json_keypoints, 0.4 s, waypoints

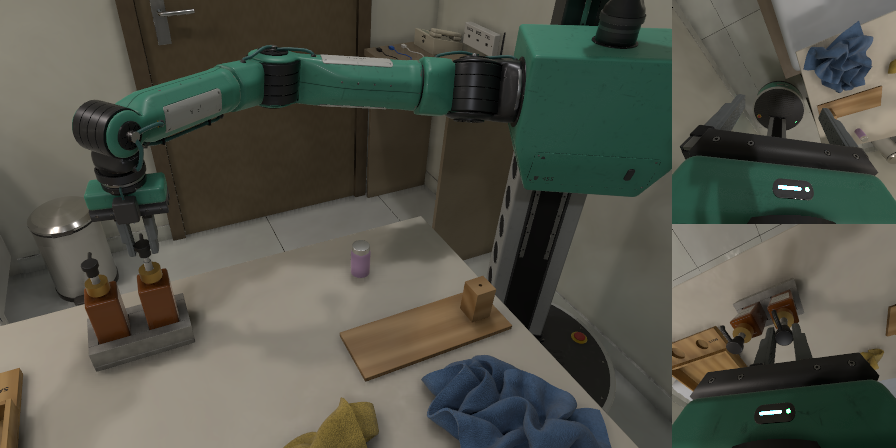R 507 -783 205, -1 0 -100, -35 94 0, 24. L 572 45 374, 0 0 -100, 0 -100 0, 110. Base. Camera 1118 -375 740, -79 -12 -60, -14 99 -1
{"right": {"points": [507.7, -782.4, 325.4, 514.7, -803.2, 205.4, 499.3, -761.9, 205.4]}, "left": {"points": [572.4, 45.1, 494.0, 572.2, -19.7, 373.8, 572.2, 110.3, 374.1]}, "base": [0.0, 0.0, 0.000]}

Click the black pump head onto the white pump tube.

{"right": {"points": [508.6, -782.9, 315.4, 512.5, -798.0, 195.3, 501.6, -767.2, 195.6]}, "left": {"points": [572.6, 45.1, 493.8, 572.4, -19.7, 373.7, 572.4, 110.3, 373.9]}, "base": [-0.1, -0.4, 0.000]}
